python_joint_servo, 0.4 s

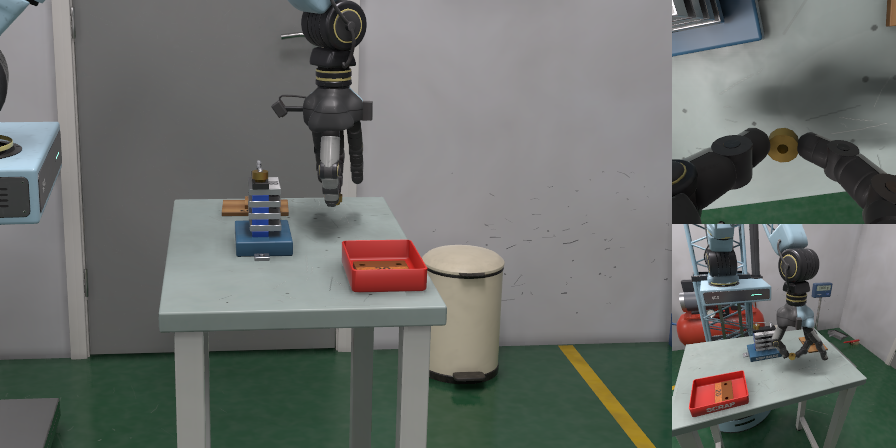R joints -6 30 12 115 -11 35 -49, 626 163 75, 1 0 -100, 26 97 0, 20, tips 0 -23 175, 30 104 172, 0 20 177, -30 105 171. Torso joints 500. Camera 361 -1657 533, 14 95 -27, 99 -14 1
arm.servo_j([-0.113, 0.526, 0.207, 2.007, -0.188, 0.617, -0.862])
arm.gripper.move(0.020)
arm.move_thumb(0.000, -0.023, 0.175)
arm.move_index(0.030, 0.104, 0.172)
arm.move_middle(0.000, 0.020, 0.177)
arm.move_ring(-0.030, 0.105, 0.171)
torso.move(0.500)

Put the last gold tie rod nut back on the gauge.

arm.servo_j([0.033, 0.429, 0.379, 2.096, -0.259, 0.653, -1.403])
arm.gripper.move(0.005)
arm.move_thumb(0.000, -0.016, 0.173)
arm.move_index(0.030, 0.096, 0.176)
arm.move_middle(0.000, 0.009, 0.173)
arm.move_ring(-0.030, 0.098, 0.175)
